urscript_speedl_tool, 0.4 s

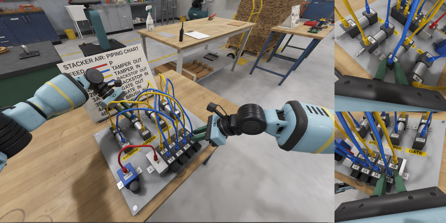R 115 428 276, -62 75 22, 32 -1 95, 22. L -183 428 398, 61 76 -22, -34 0 -94, 22. Base. Head 0 46. Camera 495, 0 72 69, 100 0 0

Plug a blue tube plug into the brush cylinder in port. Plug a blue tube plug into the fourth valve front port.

speedl(in_tool([-0.011, -0.001, -0.104, 0.00, 0.00, 0.00]), a=5) # right
rq_move(203) # right
speedl(in_tool([0.062, 0.006, -0.165, 0.05, -0.13, -0.07]), a=5) # left
rq_move(203) # left
set_base([0.000, 0.000, 0.000])
set_head([0.00, 0.00])
